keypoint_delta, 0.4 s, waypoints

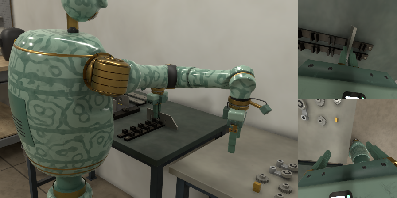R 295 461 958, 0 100 0, -38 0 -92, 110. L 59 599 1524, 0 100 0, 68 0 73, 6. Base. Camera 650, 1 32 95, 100 -3 0

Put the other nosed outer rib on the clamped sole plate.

L500465500497501497505501505 B500500500
